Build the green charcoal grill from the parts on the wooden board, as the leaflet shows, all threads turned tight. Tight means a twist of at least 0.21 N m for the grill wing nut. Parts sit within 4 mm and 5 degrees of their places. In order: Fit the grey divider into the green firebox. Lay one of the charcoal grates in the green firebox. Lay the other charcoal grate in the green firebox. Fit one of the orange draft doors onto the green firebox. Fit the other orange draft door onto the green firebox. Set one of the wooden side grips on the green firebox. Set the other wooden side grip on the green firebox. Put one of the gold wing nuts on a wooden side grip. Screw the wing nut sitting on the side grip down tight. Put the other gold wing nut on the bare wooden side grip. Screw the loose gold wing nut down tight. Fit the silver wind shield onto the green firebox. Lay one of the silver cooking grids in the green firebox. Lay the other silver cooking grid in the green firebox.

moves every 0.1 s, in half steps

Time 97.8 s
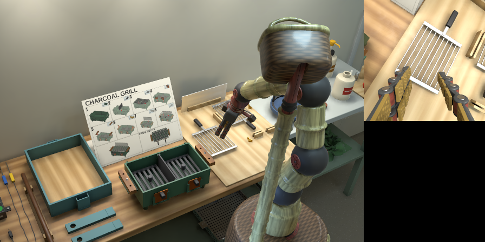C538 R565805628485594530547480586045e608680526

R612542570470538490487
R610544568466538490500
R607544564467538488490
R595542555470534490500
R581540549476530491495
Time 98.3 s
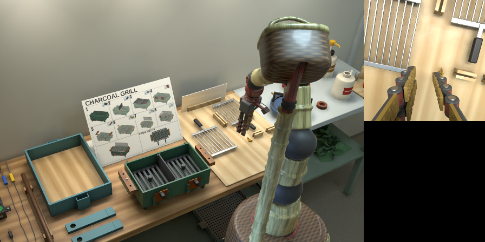C538 R590816644497600506570498571029e604684554

R564534538484522493500
R545528527490516495500
R525518513
R512510505500504498500
R504502500502502498500
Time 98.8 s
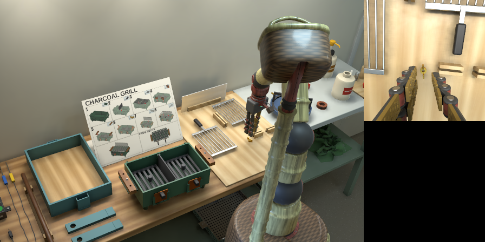C538 R598822649499600500577501564027e605688567

hold
Re495496514
hold
hold
hold
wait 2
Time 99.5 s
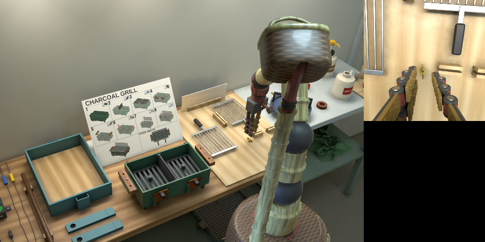C538 R598822649500600500577500564027e605687568

R498496496
R496498496
hold
hold
R500496496
hold
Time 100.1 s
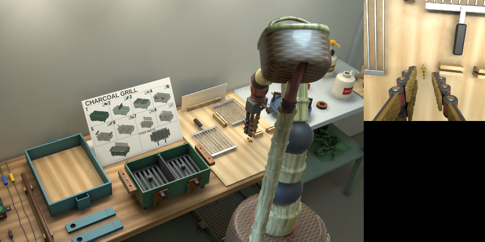C538 R598822649500600500577500564027e605687567

R500500496500500500487
R500512494
R500526494
R500536494500498500500
R500536496
